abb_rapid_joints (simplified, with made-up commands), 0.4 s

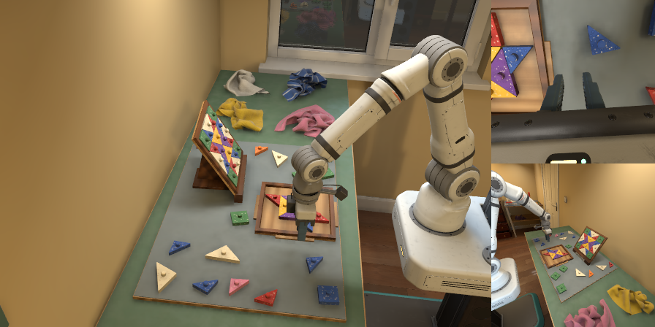R joints -27 19 113 -1 49 23, 475 213 86, 0 -1 -100, -8 100 -1, 26. Torso joints 451. Base. Camera 522 1093 925, 10 -81 -58, -99 -13 2
MoveAbsJ [-27.5,19.0,112.6,-0.8,48.6,23.2], v10, fine, tool0;
g_MoveTo 25.7;
Set_torso [451.3];
Set_base [0.0,0.0,0.0];

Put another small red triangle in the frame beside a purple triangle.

MoveAbsJ [-33.8,27.9,98.3,-0.4,53.9,29.2], v300, fine, tool0;
